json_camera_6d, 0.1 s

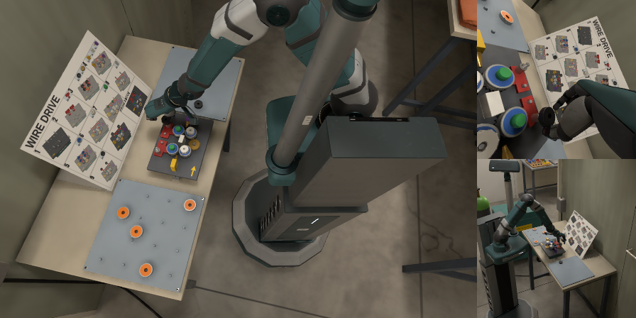R -257 -140 995, -10 12 99, -98 16 -12, 23, tips 13 19 124, 15 71 125, 7 44 74. Base. Camera 1827, 5 -39 -92
{"arm": {"position": [-0.257, -0.140, 0.995], "rotation": [0.175, 0.979, -0.106, -0.979, 0.162, -0.121], "gripper": 0.023, "thumb": [0.013, 0.019, 0.124], "index": [0.015, 0.071, 0.125], "middle": [0.007, 0.044, 0.074]}, "base": [0.000, 0.000, 0.000]}

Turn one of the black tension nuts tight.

{"arm": {"position": [-0.250, -0.125, 0.987], "rotation": [0.205, 0.973, -0.102, -0.973, 0.191, -0.132], "gripper": 0.011, "thumb": [0.015, 0.022, 0.124], "index": [0.015, 0.072, 0.125], "middle": [0.007, 0.044, 0.074]}, "base": [0.000, 0.000, 0.000]}
